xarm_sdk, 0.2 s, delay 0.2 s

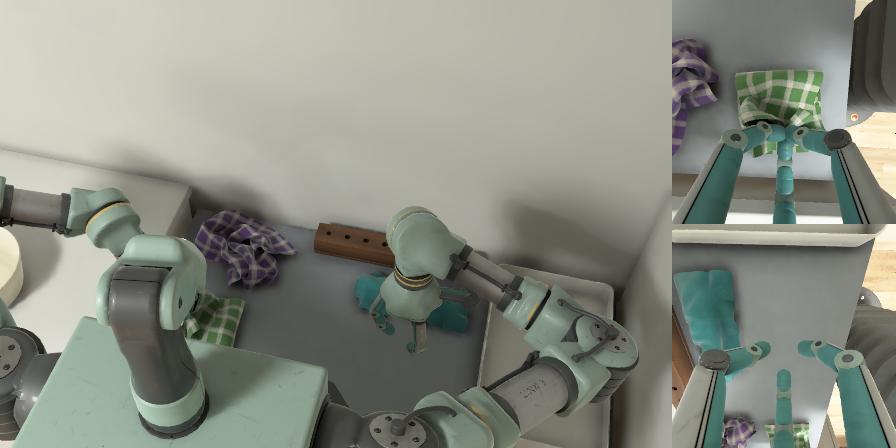R 421 -186 99, 0 0 -100, -87 49 0, 36, tips 0 -26 146, 23 13 147, -22 13 147. L 398 196 57, 0 -38 -93, -84 -51 21, 1, tips 0 9 143, 7 -2 142, -8 -3 143. Camera -302 -239 1205, 63 15 -76, 24 -97 0
right.set_servo_cartesian([420.6, -185.9, 99.3, 179.9, -0.1, -119.4])
right.set_gripper_position(216)
right.move_thumb(0.0, -26.0, 146.4)
right.move_index(22.8, 13.2, 147.0)
right.move_middle(-22.4, 12.8, 146.8)
left.set_servo_cartesian([398.0, 196.2, 56.6, 167.5, -18.3, -54.6])
left.set_gripper_position(3)
left.move_thumb(0.0, 8.8, 142.9)
left.move_index(6.8, -2.5, 141.7)
left.move_middle(-8.1, -3.4, 142.6)

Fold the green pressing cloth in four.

right.set_servo_cartesian([420.6, -185.8, 99.3, 179.9, 0.0, -119.4])
right.set_gripper_position(215)
right.move_thumb(0.0, -26.1, 146.4)
right.move_index(22.9, 13.2, 146.9)
right.move_middle(-22.0, 13.1, 146.7)
left.set_servo_cartesian([398.8, 194.3, 56.3, 167.5, -18.3, -54.6])
left.set_gripper_position(79)
left.move_thumb(0.0, -8.7, 131.8)
left.move_index(-15.3, 8.6, 125.3)
left.move_middle(15.7, 8.5, 124.1)
